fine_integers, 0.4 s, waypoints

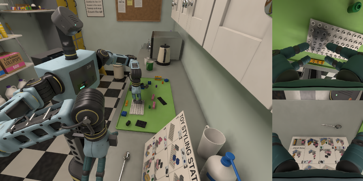R 466 -351 222, 0 0 -100, -25 97 0, 112, tips 19 -95 113, 19 94 113, -19 94 113, -19 -94 113. L 357 201 35, 0 0 -100, 51 -86 0, 35, tips 19 26 110, 19 -25 110, -19 -25 110, -19 25 110. Base. Camera 646 -520 636, -31 77 -55, 93 37 0
46608,-35122,22242,-4029,31133,8,11170,1856,-9457,11259,1857,9418,11331,-1857,9417,11332,-1857,-9419,11330,35698,20089,3480,30279,8358,31,3465,1857,2562,10991,1857,-2523,10971,-1857,-2481,10967,-1857,2488,10956,0,0,0

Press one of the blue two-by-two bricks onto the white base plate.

46601,-35109,22235,-4027,31128,-4,11170,1857,-9459,11256,1857,9448,11306,-1857,9446,11307,-1857,-9449,11306,32070,18279,3550,25114,18883,-7,3501,1857,2565,11003,1857,-2470,10920,-1857,-2505,10988,-1857,2467,10929,-5,4,0
